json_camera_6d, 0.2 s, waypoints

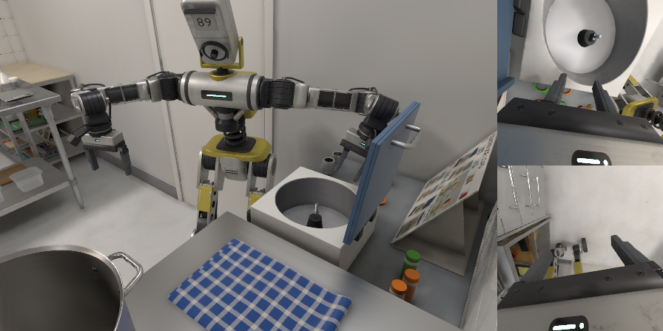R -421 9 989, 3 86 51, -96 -12 26, 110. L 290 21 948, -31 81 50, -83 -49 29, 50. Base. Camera 714, -3 -86 -51
{"right": {"position": [-0.421, 0.009, 0.989], "rotation": [-0.287, 0.493, -0.822, -0.957, -0.120, 0.262], "gripper": 0.110}, "left": {"position": [0.290, 0.021, 0.948], "rotation": [-0.473, 0.322, -0.820, -0.826, -0.485, 0.286], "gripper": 0.050}, "base": [0.000, 0.000, 0.000]}

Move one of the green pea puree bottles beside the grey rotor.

{"right": {"position": [-0.421, 0.009, 0.989], "rotation": [-0.287, 0.492, -0.822, -0.957, -0.121, 0.262], "gripper": 0.110}, "left": {"position": [0.354, 0.019, 0.958], "rotation": [-0.514, 0.236, -0.825, -0.816, -0.430, 0.385], "gripper": 0.050}, "base": [0.000, 0.000, 0.000]}
